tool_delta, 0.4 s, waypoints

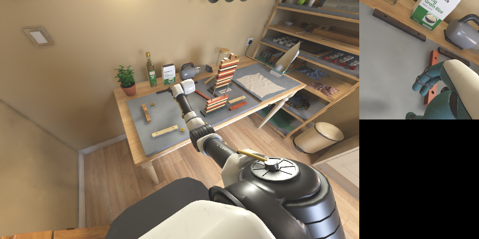R 24 589 665, 0 100 1, -15 -1 99, 35, tips 15 22 124, 24 71 125, 7 72 125, -10 40 66, -22 40 59. Base. Head -29 49. Camera 666, 2 77 64, 100 -2 0

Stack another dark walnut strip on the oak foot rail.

R495503504501500500499t500500500i500499500r500500500l500500500 B547420573
